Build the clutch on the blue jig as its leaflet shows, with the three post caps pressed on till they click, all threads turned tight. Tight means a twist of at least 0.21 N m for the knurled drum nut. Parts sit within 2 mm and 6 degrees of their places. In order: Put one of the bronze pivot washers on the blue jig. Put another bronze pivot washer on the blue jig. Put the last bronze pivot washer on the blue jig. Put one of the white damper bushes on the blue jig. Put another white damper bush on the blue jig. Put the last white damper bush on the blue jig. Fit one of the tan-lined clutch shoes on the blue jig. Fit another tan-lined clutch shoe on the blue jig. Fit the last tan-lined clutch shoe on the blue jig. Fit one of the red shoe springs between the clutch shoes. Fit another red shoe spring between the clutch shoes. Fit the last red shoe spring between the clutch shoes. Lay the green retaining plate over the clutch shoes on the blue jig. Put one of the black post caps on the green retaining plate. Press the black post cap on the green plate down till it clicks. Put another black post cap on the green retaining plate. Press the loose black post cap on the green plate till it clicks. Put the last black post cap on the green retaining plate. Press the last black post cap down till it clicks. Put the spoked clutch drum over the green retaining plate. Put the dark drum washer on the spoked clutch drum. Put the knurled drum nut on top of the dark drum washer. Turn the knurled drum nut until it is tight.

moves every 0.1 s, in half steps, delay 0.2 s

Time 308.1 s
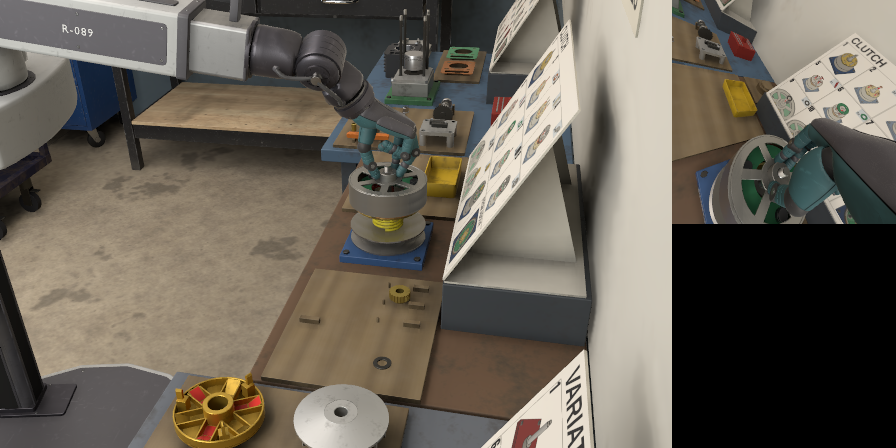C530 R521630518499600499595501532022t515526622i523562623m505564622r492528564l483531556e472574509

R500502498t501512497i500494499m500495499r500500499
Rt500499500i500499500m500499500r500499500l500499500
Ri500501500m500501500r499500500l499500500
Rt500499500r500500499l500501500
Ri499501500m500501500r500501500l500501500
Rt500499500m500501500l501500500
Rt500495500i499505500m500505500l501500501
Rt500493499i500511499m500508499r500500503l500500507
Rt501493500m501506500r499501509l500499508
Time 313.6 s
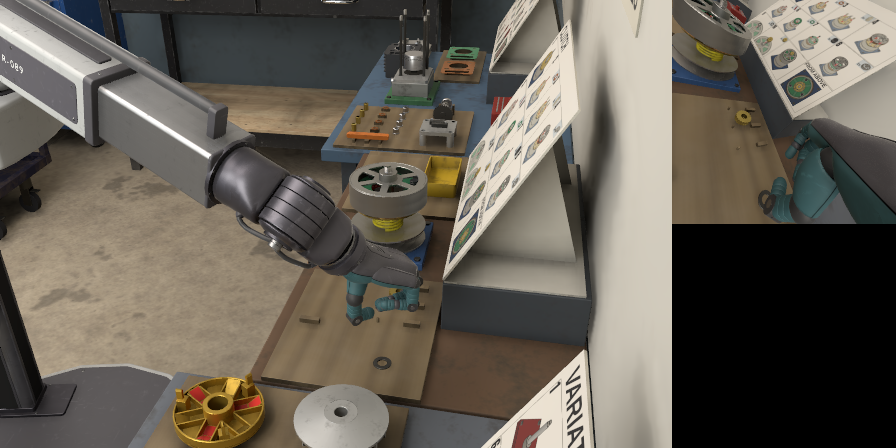C530 R515650442504600502590496543012t517525604i518568605m507536586r491532578l482532570e471592442

R500528486
R501518494r500500499
R502510500
hold
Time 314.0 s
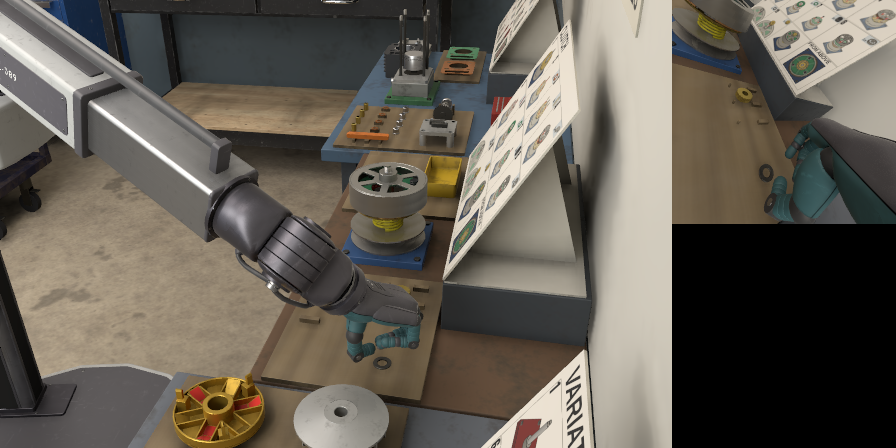C530 R514657436504600501590496544012t517526604i518569605m506537587r491531578l481532570e471599435

R500502500
R500500500
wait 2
R499510504
R497520508
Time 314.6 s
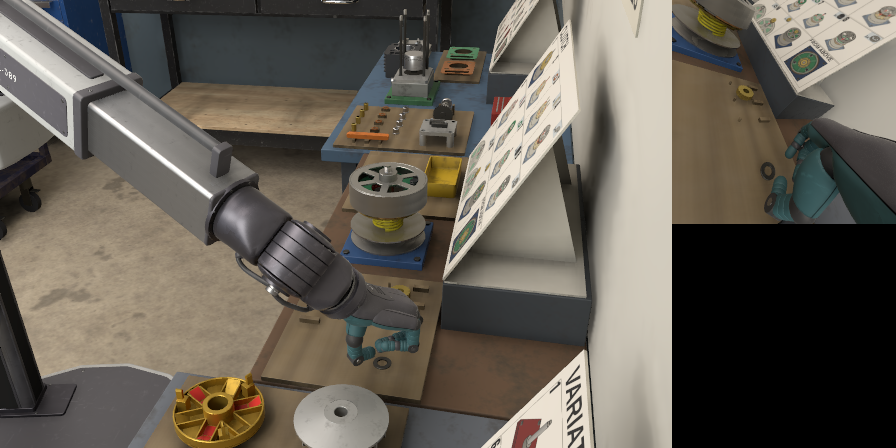C530 R514658436504600501590496544012t517526604i518569605m506537587r491531578l481532570e471600435

R497524508
R499522506
R499520504
R500516502
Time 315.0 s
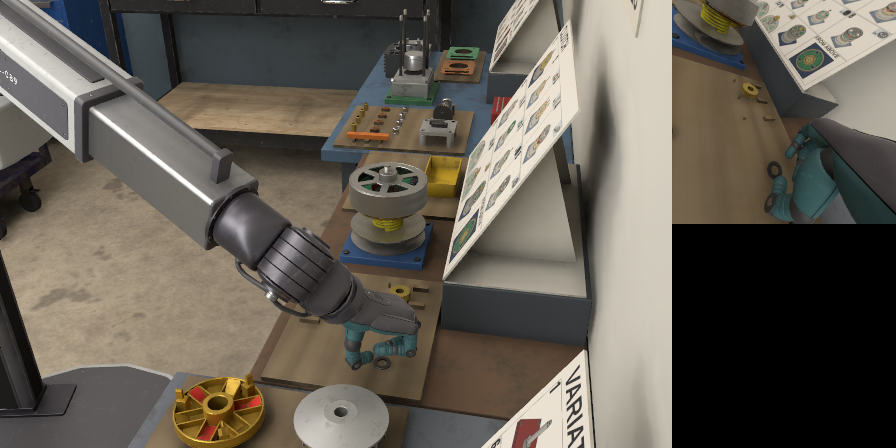C530 R514661437503600501590496544012t517526604i518569605m506537587r491531578l481532570e471603436

R502510502
hold
R500504500
hold
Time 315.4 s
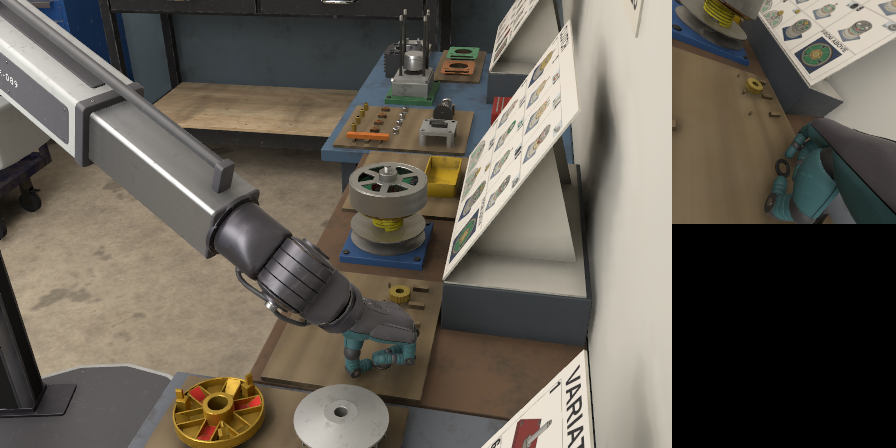C530 R513665438504600501590496544012t517526604i518569605m506537587r491531578l481532570e471606436

Ri499500500
hold
Rt501501500i500499500
Rt501505501i501496500
R502502500
Ri500496500
Rt500502500i500495499
Ri500495499
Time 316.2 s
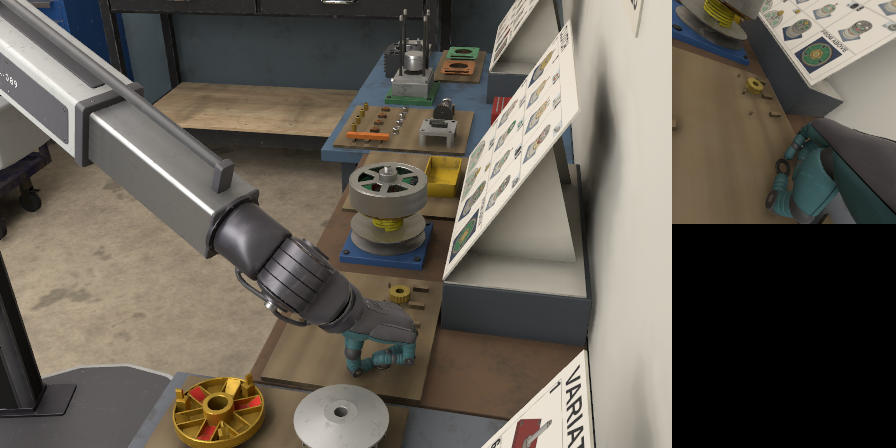C530 R513665438504600501590496544007t517529604i518566605m506537587r491531578l481532570e471606436

Rt500499500
Ri500499500m500500499
R502504500t500503499i500497499m500499498r500500498l501500499
Rt501506497i501495497m500498496r500499496l502499496
R502500500t500507497i501494497m500498496r500499496
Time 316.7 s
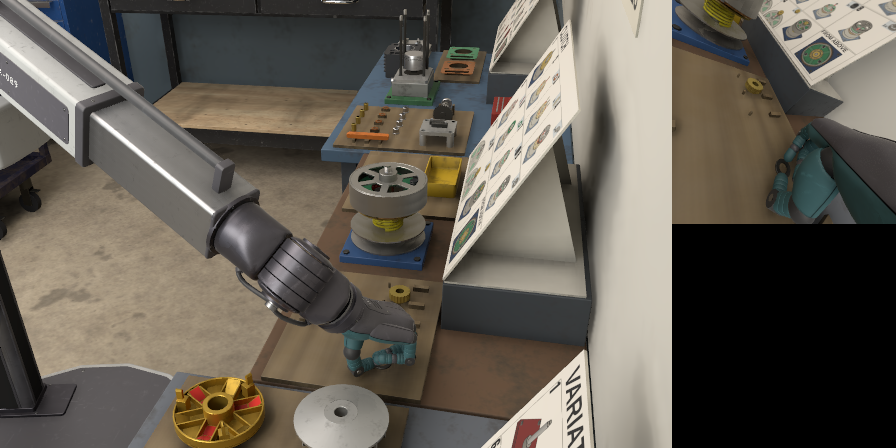C530 R514665438504600501590496544005t517530604i518563604m506536587r491531578l481532570e471606436

R502490500t501508497i502492496m500498496r500499496l502499496
R502476504t500507497m500498496r500499496l502500496
R502454516m500498496r500499496l501499496
R502438534500502502500m500499496r500499496l501499496
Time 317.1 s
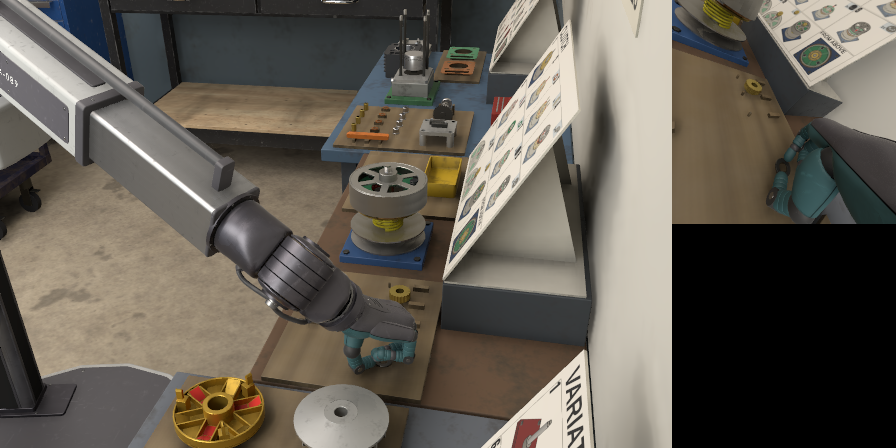C530 R514663438504600501590496544003t518531604i519563605m506534582r492530574l483531565e471605436

R506428562m501499496r500499496l500499496
R509428588500504502500m501499496r500499496
R511432605m500499496r500499496
R510438612500504500500m500499496r500499496l501501498
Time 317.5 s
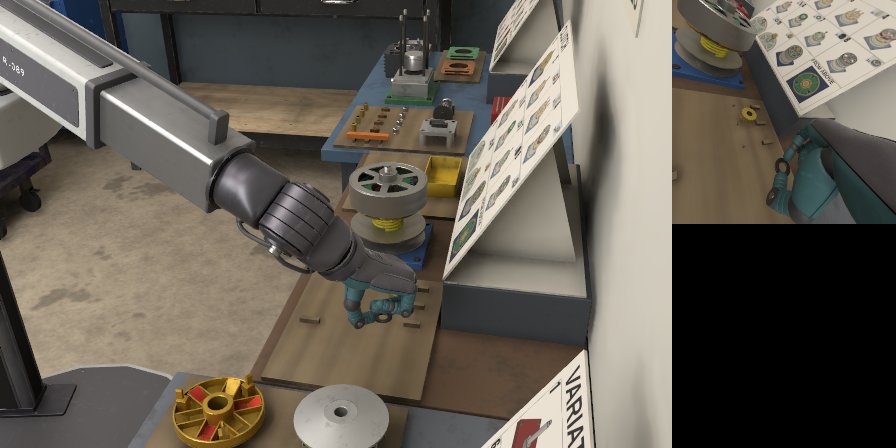C530 R514651445503600501590497543002t518531604i519563605m506533578r492529571l484530561e470594444

R510444614500504500500
R510450616502504502500m500500497r500500497
R511454620502504502500
R511458620500504500500
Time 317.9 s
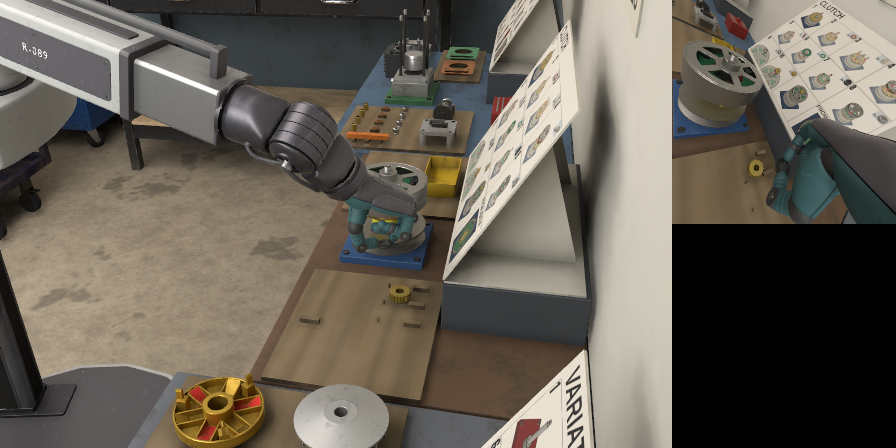C530 R516636472502600500592498540001t518531604i519563605m507531573r492528567l484531557e470581466

R511464618500504500500m500501498r500501497
R510470616502504502500
R511478601
R508488584502502500500
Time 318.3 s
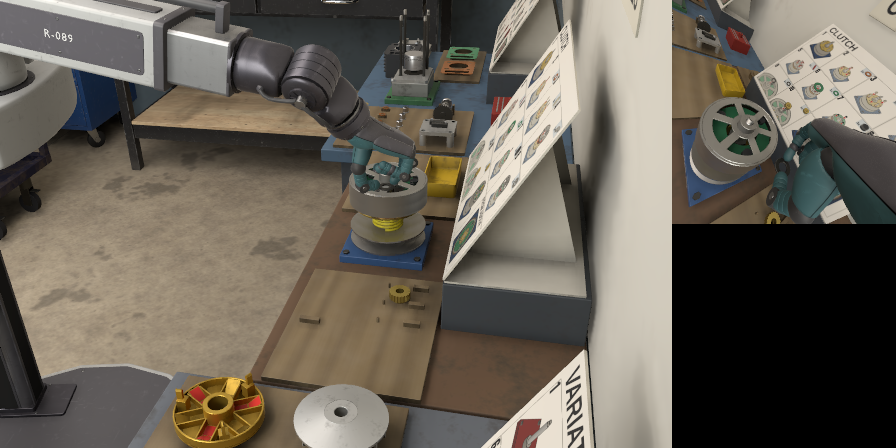C530 R518628495501600499593499537002t518531604i519563605m507532571r492528566l484531557e470573489

R505500560
R505510538
R504514518500500500500
R503512506
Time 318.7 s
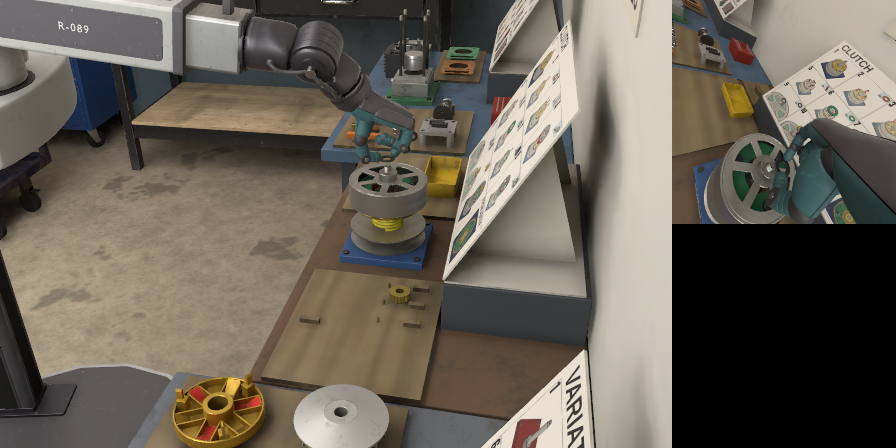C530 R520625515500600500594500535002t518531604i519563605m507533570r492529565l484531557e471571505

hold
R500502498
hold
hold
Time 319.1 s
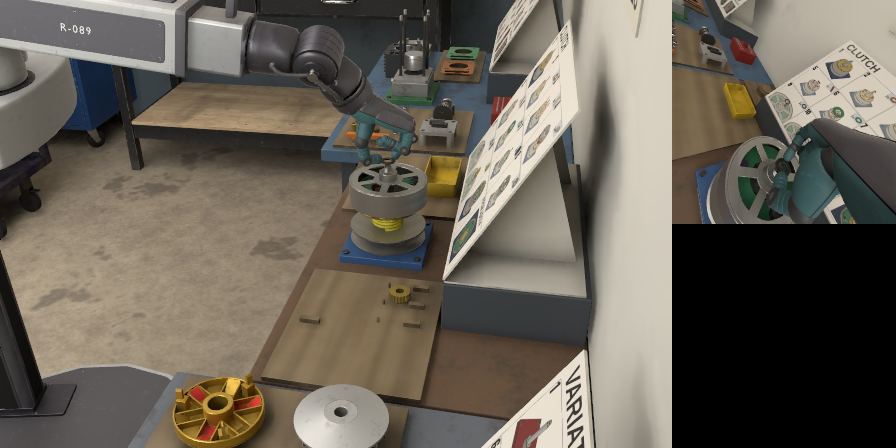C530 R520627517500600500594500535002t518531604i519563605m507533570r492529565l484531557e471572507

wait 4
R504500498
R504502498
R504506498
R502508498
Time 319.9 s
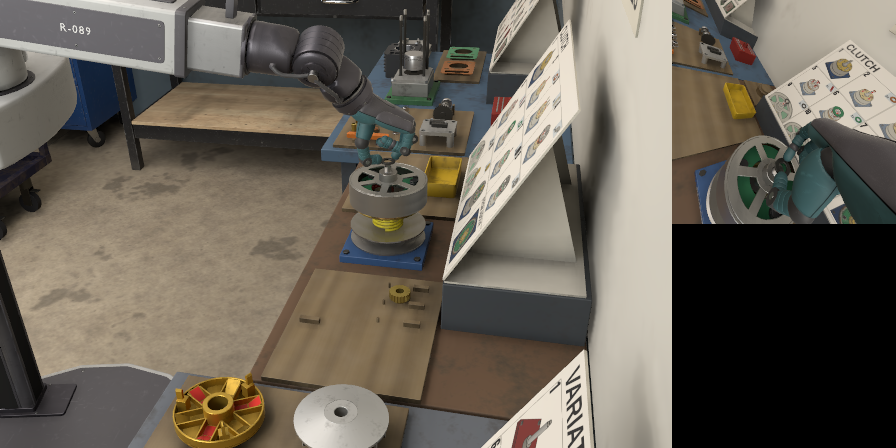C530 R520627517500600500594500535002t518531604i519563605m507533570r492529565l484531557e471572507

R502508498
hold
R502502500
hold
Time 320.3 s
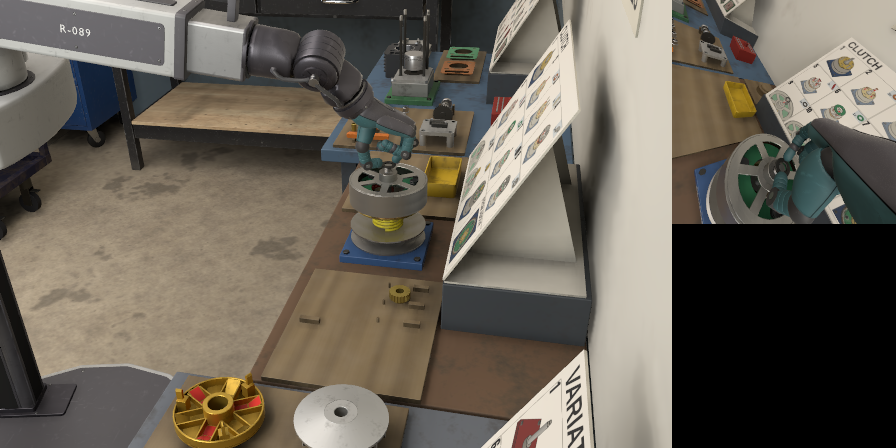C530 R520629516500600500594500535002t518531604i519563605m507533570r492529565l484531557e471574506

hold
R500500500
hold
hold
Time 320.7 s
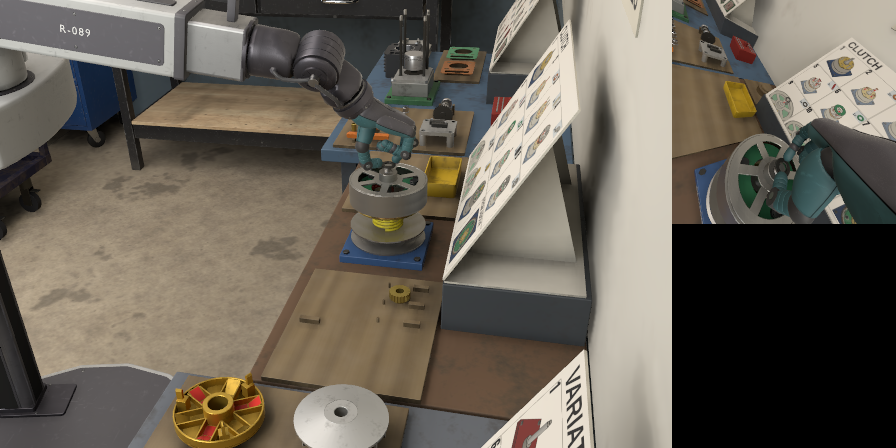C530 R520629516500600500594500535002t518531604i519563605m507533570r492529565l484531557e471574507

hold
hold
R502498498
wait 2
R502500498
R502502498
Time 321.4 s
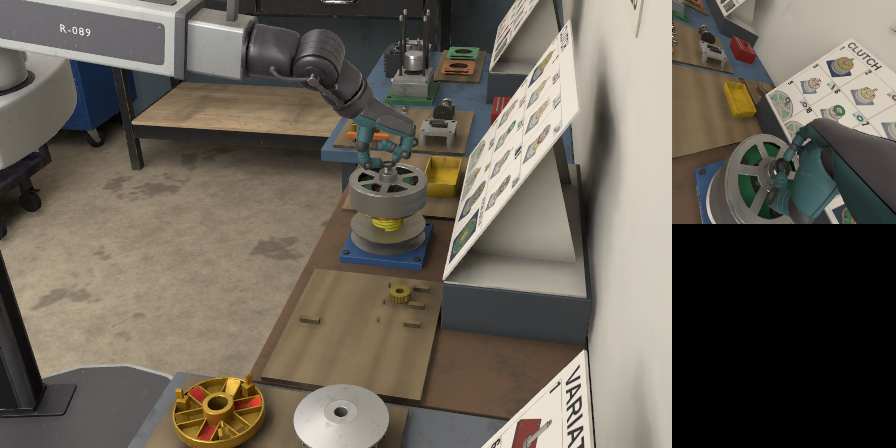C530 R520628516500600500594500535002t518531604i519563605m507533570r492529565l484531557e471573506

hold
R502502500
R502502500
hold
R502502498
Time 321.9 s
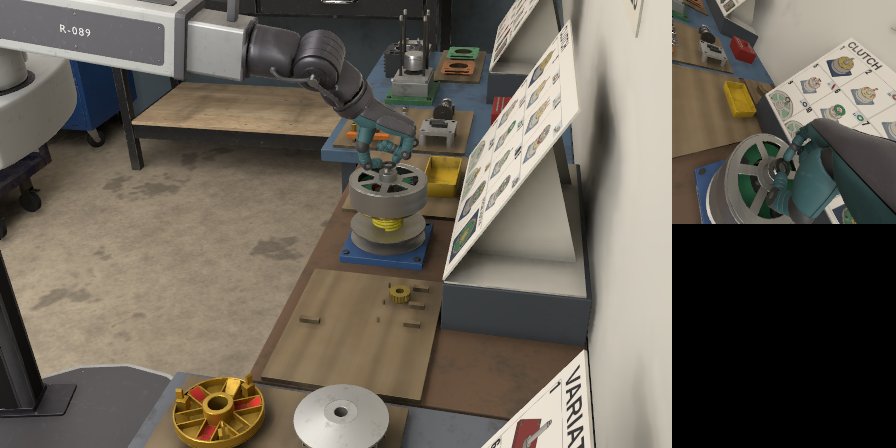C530 R520629516500600500594500535002t518531604i519563605m507533570r492529565l484531557e471574506

hold
hold
hold
hold
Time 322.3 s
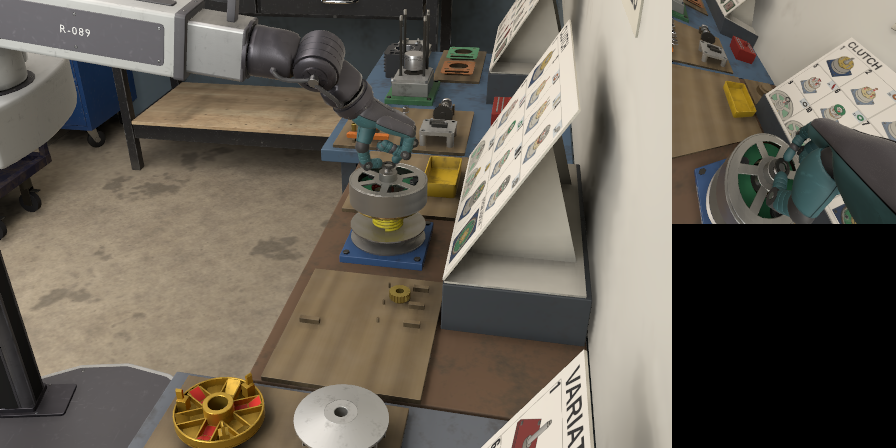C530 R520629516500600500594500535002t518531604i519563605m507533570r492529565l484531557e471574506

R502498500
hold
R500500500
hold
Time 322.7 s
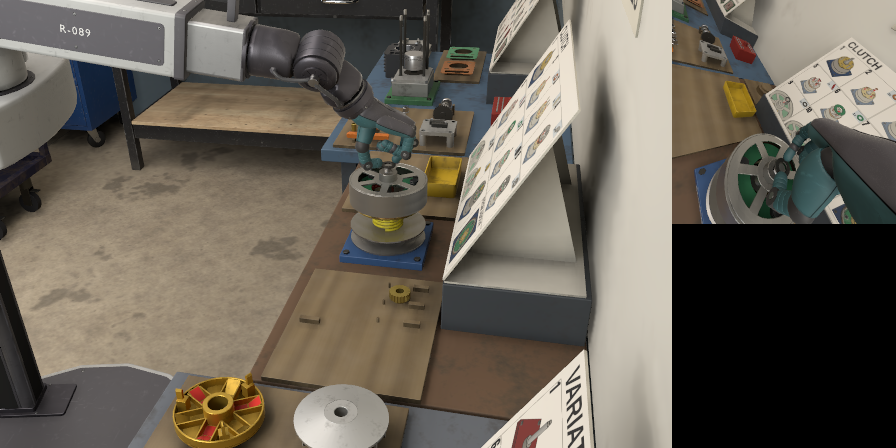C530 R520628516500600500594500535002t518531604i519563605m507533570r492529565l484531557e471574506

R500502500
hold
R502502498
R502502498
hold
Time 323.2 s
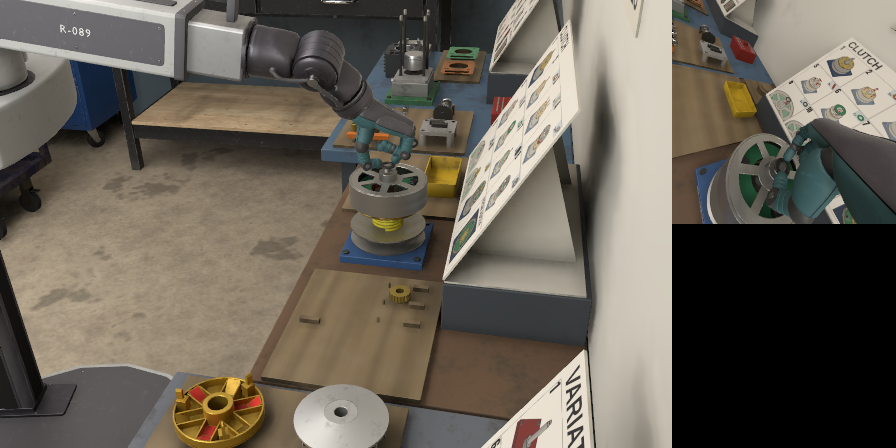C530 R520629516500600500594500535002t518531604i519563605m507533570r492529565l484531557e471574507

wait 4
R502502498
R502504498
hold
R502504500
R502504500
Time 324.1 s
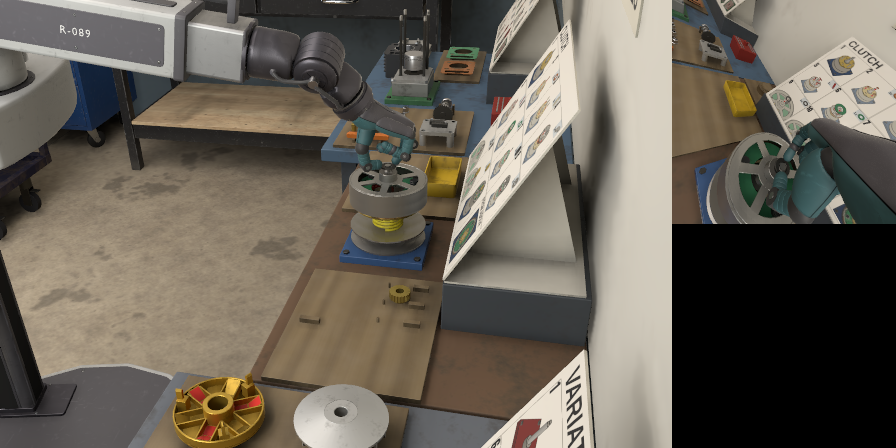C530 R520629516500600500594500535002t518531604i519563605m507533570r492529565l484531557e471574506

R500506500
R500508498
R502510498
R502508500
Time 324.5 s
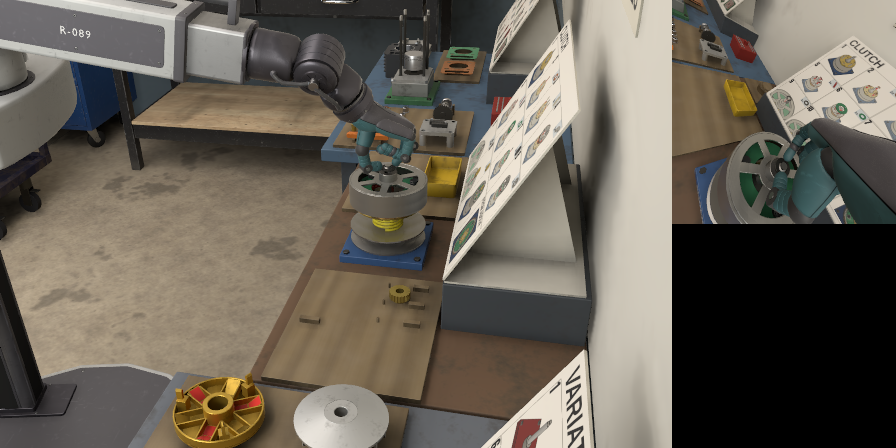C530 R520630516500600500594500535002t518531604i519563605m507533570r492529565l484531557e471575506

R502500500
hold
hold
hold
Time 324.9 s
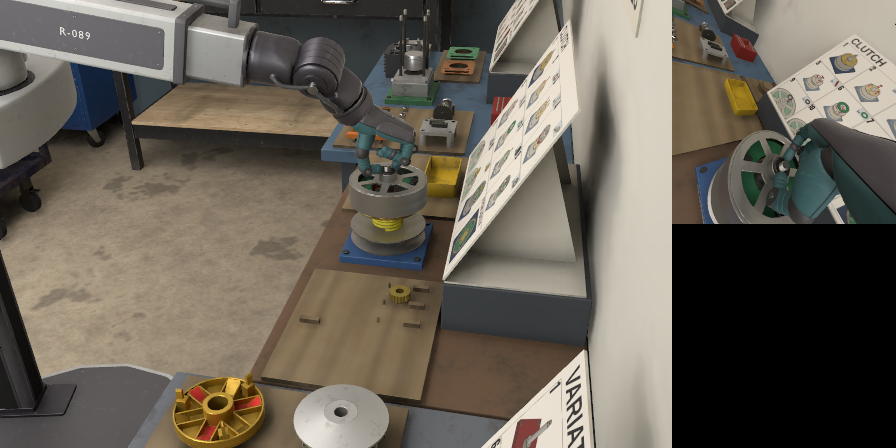C530 R520631516500600500594500535002t518531604i519563605m507533570r492529565l484531557e471576506

hold
hold
Rt500503498i500496498r500500499l500500501
Rt500499500i500501500r500500501l500500501
Rr499500500l501500500
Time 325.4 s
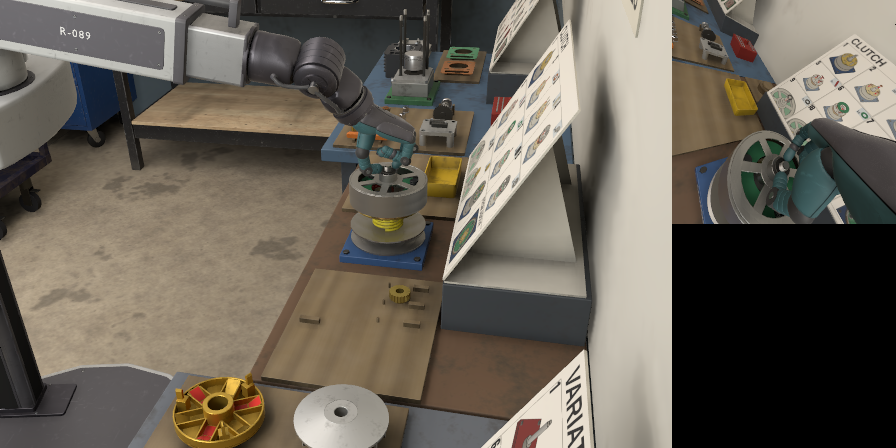C530 R520631516500600500594500535002t518531605i519563605m507533570r492529565l484531557e471576506

Rr500500499l501500500
Rt500497500i500503501m500500504r500500503l500500502
Rt499498500i499503501m500501510r500501506l499500509
Ri499502500m500501511l499500507
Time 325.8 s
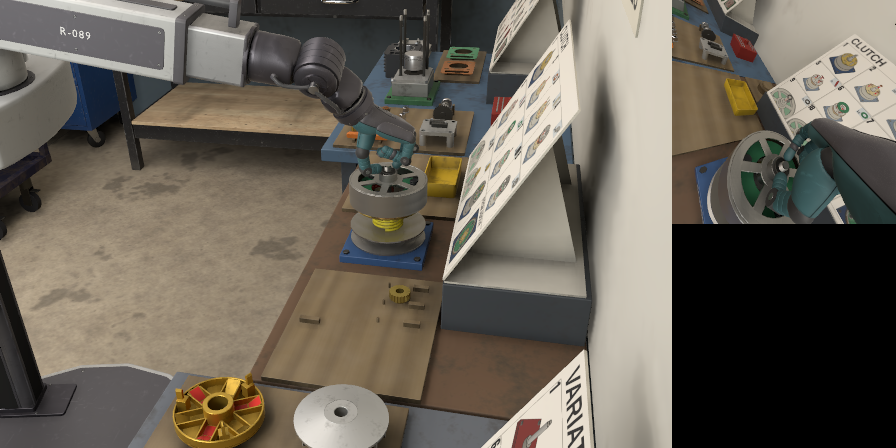C530 R520631516500600500594500535003t518530604i519564605m507533570r492528566l484531557e471576506

Ri499501500m500502510l500500506
Rm499503508r499501503l500501506
R504500500r499501503
Rr499501503l499501505
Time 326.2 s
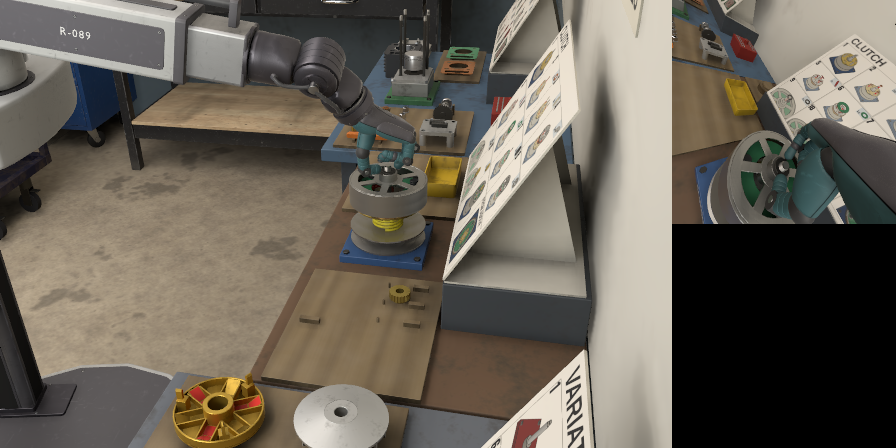C530 R520631516500600500594500535007t517528604i518567605m507534581r492529572l483531564e471576506

R504500500r500501503
hold
R498502498l500501502
R496502499
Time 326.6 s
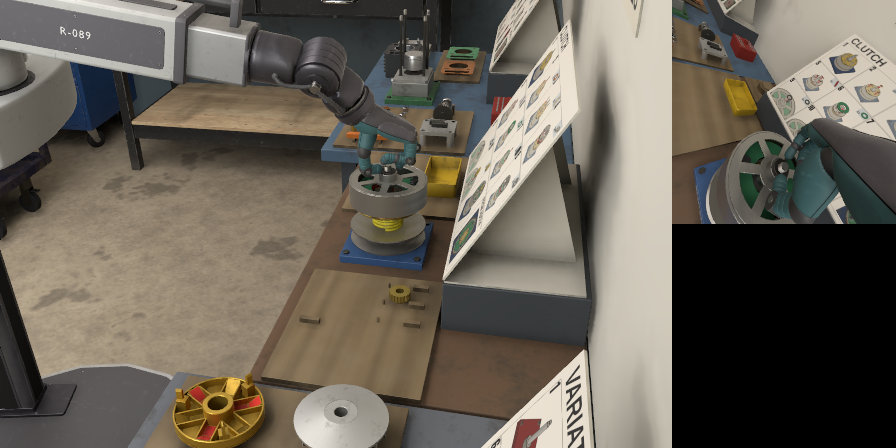C530 R521631516500600500594500535008t517528604i518567605m506536586r491531577l482531569e472576506

R496500497
hold
R498500498
hold
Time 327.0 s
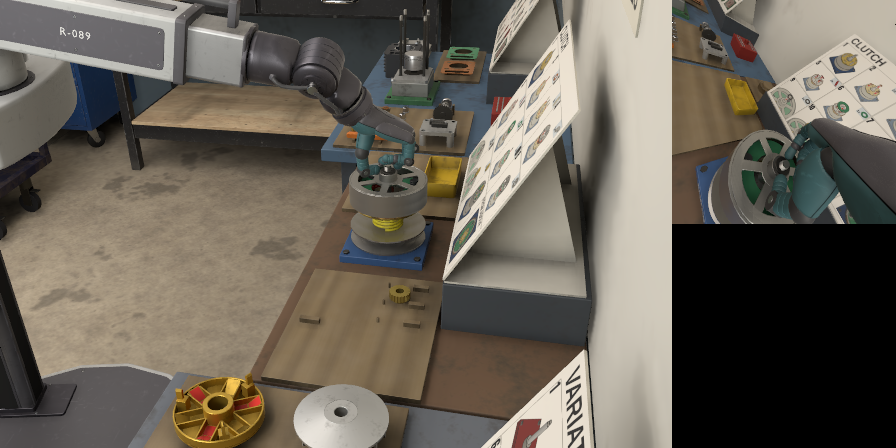C530 R520631516500600500594500535008t517528604i518567605m506536586r491531578l481532570e471576506

R504500500
R506500501
hold
hold
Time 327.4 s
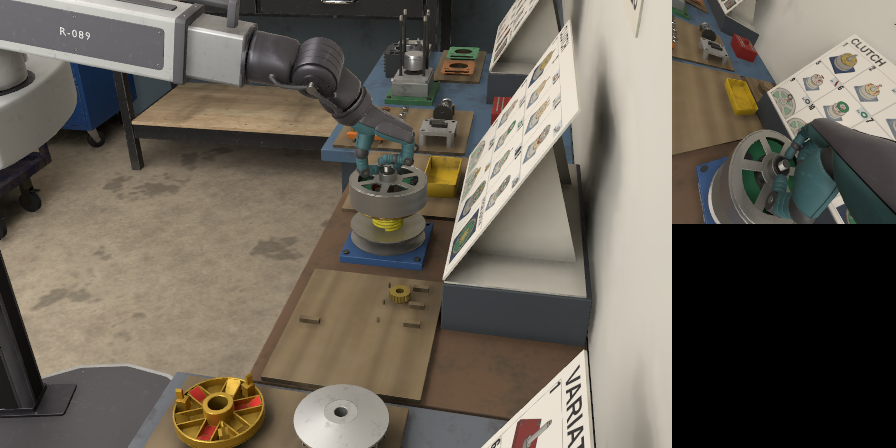C530 R520631516500600500594500535008t517528604i518567605m506536586r491531578l481532570e471576506

hold
Rt500498500i499502500
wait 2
Ri500501500m500500501
R502492498
R502478498
R503474490500494500500
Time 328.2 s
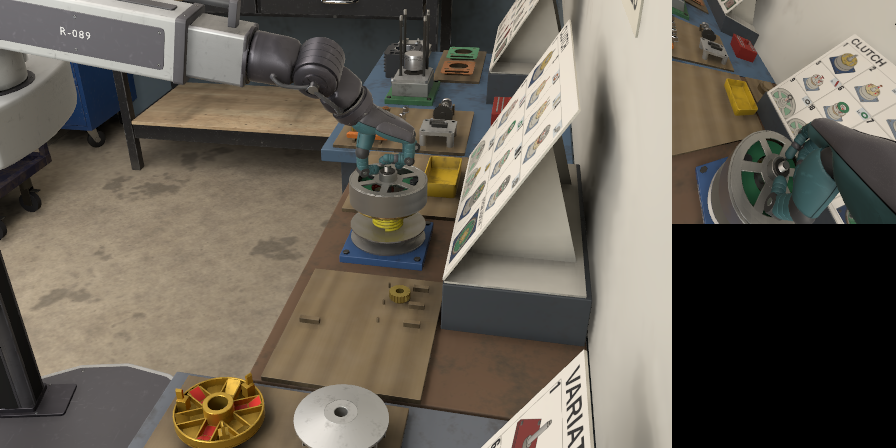C530 R520631516500600500594500535011t517526604i517569605m506536587r491531578l481532570e471576506

R503480477500484500500
R504488471500482500500
R503494471500484500500
R502498480500488500500
